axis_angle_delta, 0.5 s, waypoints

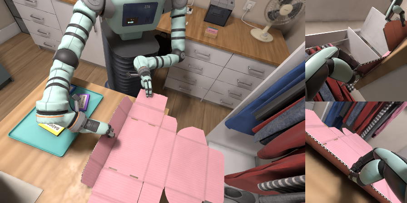R 658 -329 888, 2 26 -96, 63 75 21, 0, tips 13 32 103, 18 43 104, 6 45 105. L 518 -103 857, 82 -14 -55, -55 6 -84, 0, tips 13 -34 103, 18 -43 105, 5 -47 104. Base. Camera 910 -350 1439, -48 35 -80, 41 90 14

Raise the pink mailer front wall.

right position: 0.9 1.1 -0.1; rotation: -0.73 0.69 -0.03 14.9; thumb: 0.4 2.8 -1.5; index: -0.2 -1.9 -1.1; middle: -0.1 -1.2 -0.7
left position: 0.0 -0.1 -0.7; rotation: 0.95 -0.31 0.06 1.1; thumb: 0.7 -2.9 -1.6; index: -0.2 1.9 -1.1; middle: -0.1 1.2 -0.6
base: 0.0 0.0 0.0
